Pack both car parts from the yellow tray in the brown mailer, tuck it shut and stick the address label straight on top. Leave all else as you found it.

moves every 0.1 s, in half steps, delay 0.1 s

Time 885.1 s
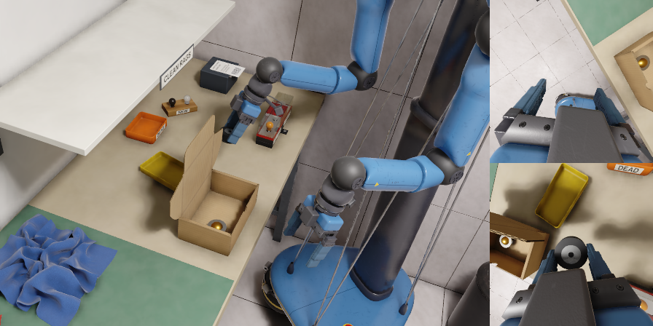C539 R515736566461591484484510598057e611696605 L556735460469594485456500590094e645697503

R526490402507500486500
R508500397507500488500
R492508396507500490500
R478514399508500494500
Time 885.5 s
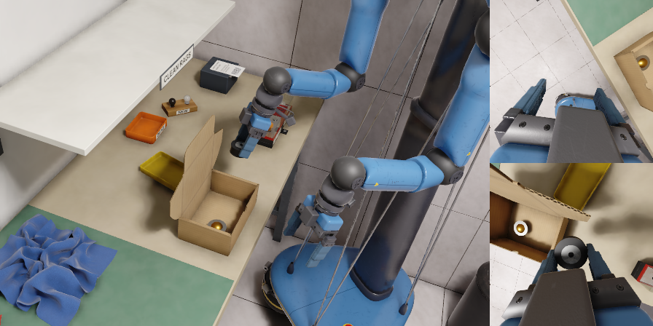C539 R522733548469594489485506599057e599697601 L556736460469594485456500590094e645697503

R466522406506500496500
R463528416504498498500
R468526438504498498500
R477518459
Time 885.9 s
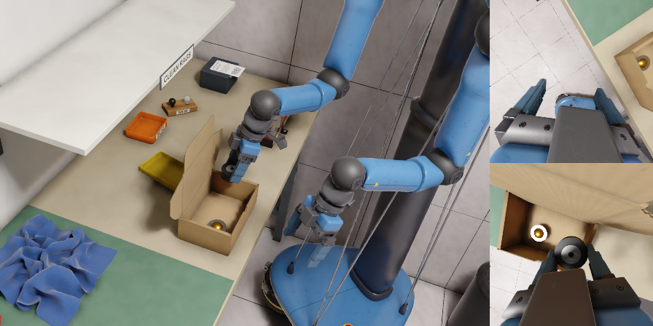C539 R516738527474596495485501599057e584695585 L556736460469594485456500590094e645697503

R489508481
hold
hold
hold
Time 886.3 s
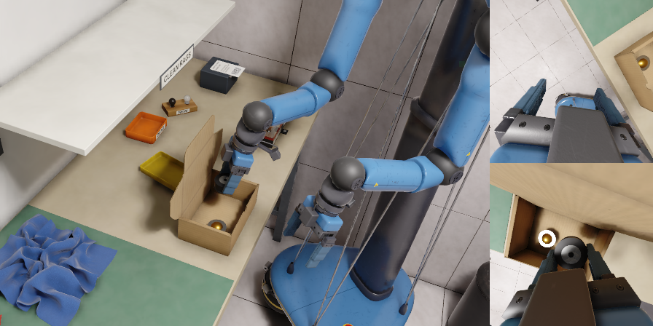C539 R512741519474597496484500599057e580694581 L556736460469594485457500590094e645697503

R500500500
R500512500
R500532500
R502554500
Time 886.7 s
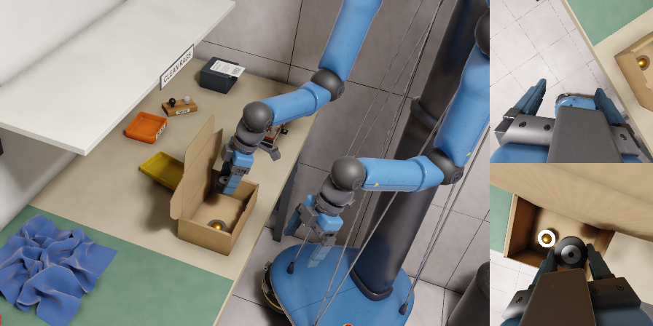C539 R512742519474597496484500599057e581694581 L556736460469594485457500590094e645697503

R504572502
R504574502
R502562502
R502544500
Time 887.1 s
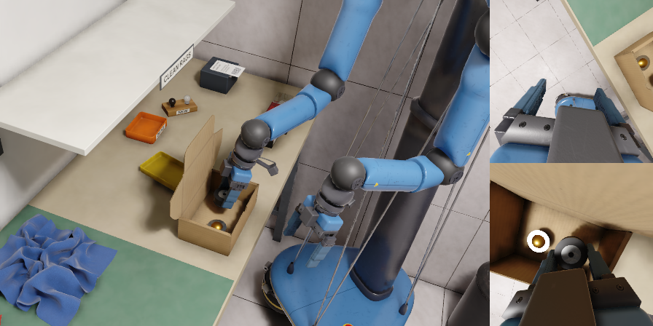C539 R512757520475597496484500599057e581694581 L556736460469594485456500590094e645697503

R502530500
R500520500500500500510
R500508502
hold
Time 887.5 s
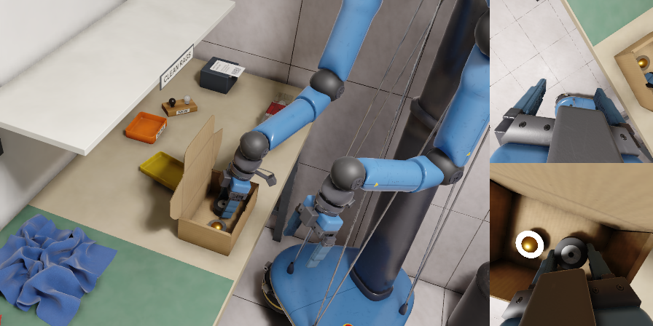C539 R512765520474597496484500599057e580693580 L556736460469594485457500590094e645697503

hold
hold
hold
R500482500 L488492495502514506460
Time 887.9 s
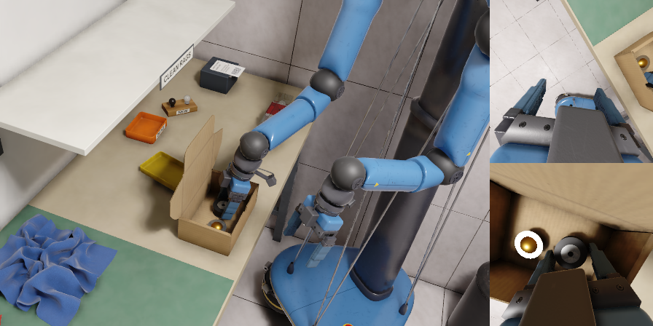C539 R513765520474597496484500599067e580693580 L556736460469594485457500590094e645697503

R500462500 L475484488503530512460
R500440500 L467478484505540514460
R502424500500498500460 L463476484505544516500
R512416505500500500460 L461474482505546518460
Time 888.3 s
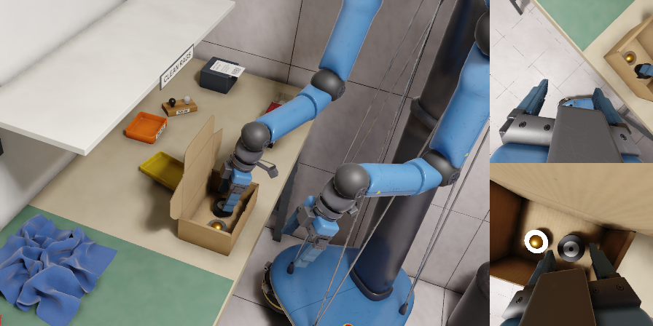C539 R513755520474597496484500599067e581694581 L550732457459591496479494598080e642697501

R525416510500500500460 L461474482505546518460
R533420516 L463474484505546518500
R535426518 L465474484505546518500
R529442514502500500460 L465474484505546516500
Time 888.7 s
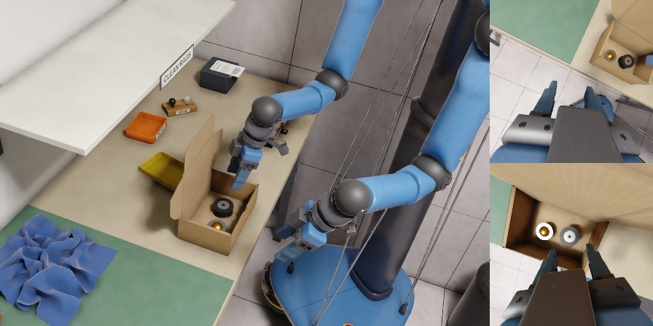C539 R517739522474596495484501599056e584695584 L543727454450586514510490599054e633696494

R519462509502500500460 L465474484505546516500
R508482503502500498472 L465474484505546518500
L465474484505546518500
L467474484505546516500
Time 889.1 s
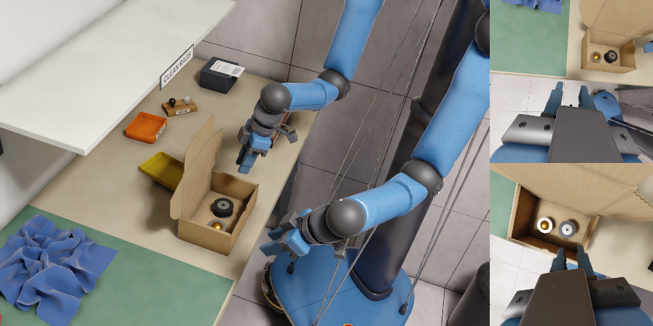C539 R522730524475597496484500599016e586695585 L534721450449577538549490586033e623692483

L469474484505546516500
L469474484505546518500
L469474484505546518500
L473476484505540514500
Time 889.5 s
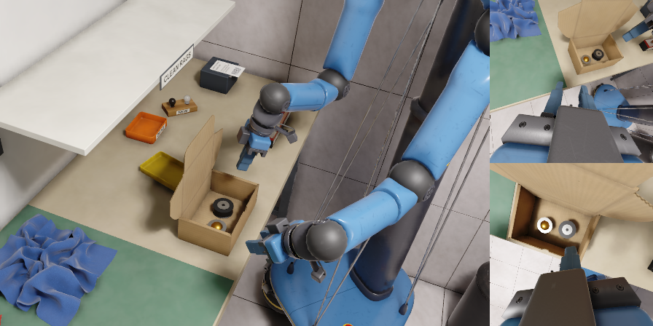C539 R521730524475597496484500599000e586695585 L527715446456568558577495563033e611684470

L479482487503532512500
L490490495502518506500
L498496500500506502500
R502498502
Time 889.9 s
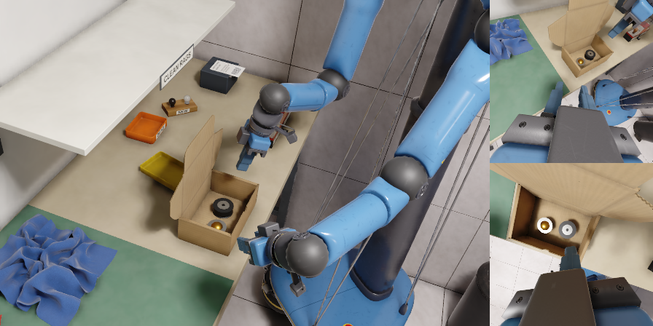C539 R521730524475597496484500599000e586695585 L523712444465564568589500547033e602674460

hold
hold
hold
B500502498
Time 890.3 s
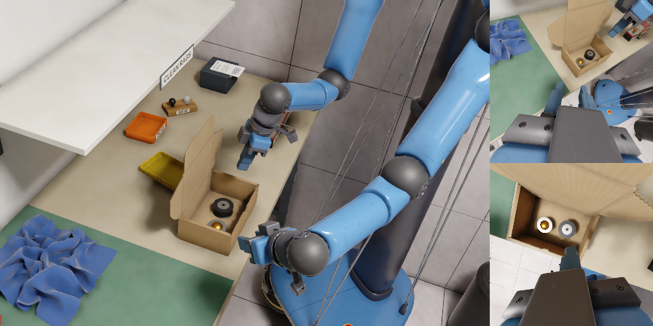C539 R522730524475597496484500599000e586695585 L524712444464564568589500546033e602674461

B500507491
B500515480
B500523470
B500530461
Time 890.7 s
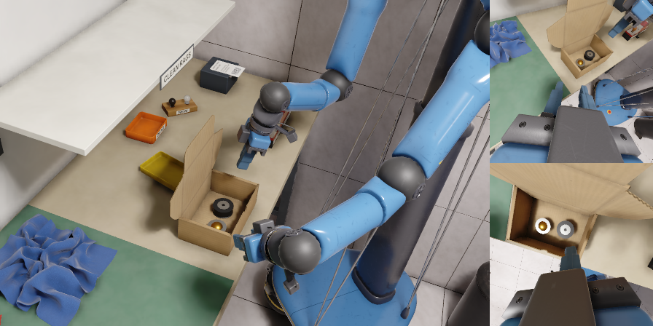C539 R522730526475597497488500599000e588695584 L520712446467565569590500543033e600675459

L502500494 B501537452
B501543444
B502547438
B502551433
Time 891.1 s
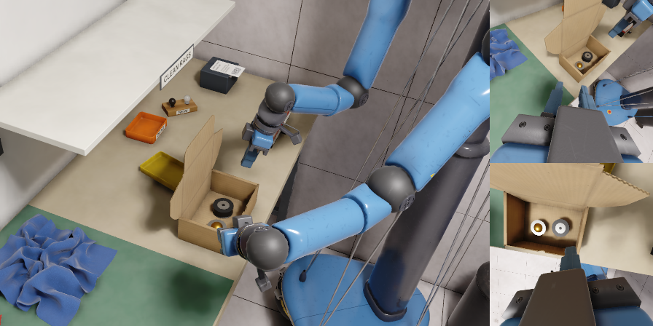C539 R525730528474597501503500600000e598695577 L511712449478564573596500529033e592674451

B503554428
B503556426
B503557424
B503557425
